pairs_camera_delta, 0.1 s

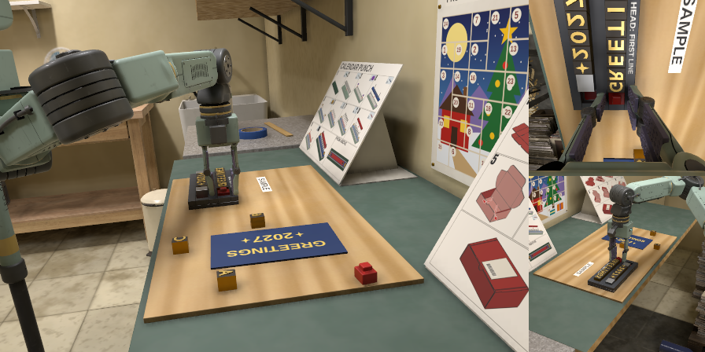R -88 20 915, 7 96 29, 99 -10 11, 35. Camera 1177, -7 -96 -28

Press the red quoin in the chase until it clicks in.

position x=+0 y=+0 z=+0 grip=+5
